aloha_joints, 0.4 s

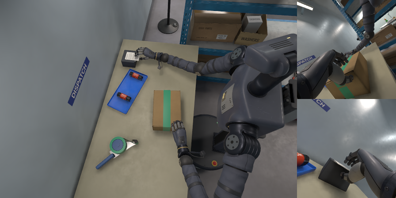R joints 28 15 17 46 133 -34 -128, 731 -397 77, 88 7 -47, 47 3 88, 32, tips 15 23 124, 21 70 125, 4 70 125, -13 71 121, -27 72 110. L joints 30 77 -83 128 28 22 13, 312 112 122, 25 -66 -71, -26 66 -71, 45, tips 15 -17 124, 21 -77 125, 4 -77 125, -12 -78 121, -28 -80 109. Torso joints 694. Base. Camera 364 415 1164, 16 -39 -91, -97 -24 -7
[0.516, 1.339, -1.451, 2.226, 0.495, 0.392, 0.229, 0.47, 0.015, -0.017, 0.124, 0.021, -0.077, 0.125, 0.004, -0.077, 0.125, -0.012, -0.078, 0.121, -0.028, -0.080, 0.109, 0.489, 0.254, 0.288, 0.811, 2.314, -0.595, -2.239, 0.33, 0.015, 0.023, 0.124, 0.021, 0.070, 0.125, 0.004, 0.070, 0.125, -0.013, 0.071, 0.121, -0.027, 0.072, 0.110, 0.694, 0.000, 0.000, 0.000]

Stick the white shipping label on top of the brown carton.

[0.517, 1.339, -1.451, 2.226, 0.494, 0.392, 0.229, 0.47, 0.015, -0.017, 0.124, 0.021, -0.077, 0.125, 0.004, -0.077, 0.125, -0.012, -0.078, 0.121, -0.028, -0.080, 0.109, 0.489, 0.254, 0.288, 0.811, 2.314, -0.595, -2.239, 0.20, 0.015, 0.030, 0.124, 0.021, 0.064, 0.125, 0.004, 0.062, 0.125, -0.013, 0.063, 0.121, -0.028, 0.065, 0.110, 0.694, 0.000, 0.000, 0.000]
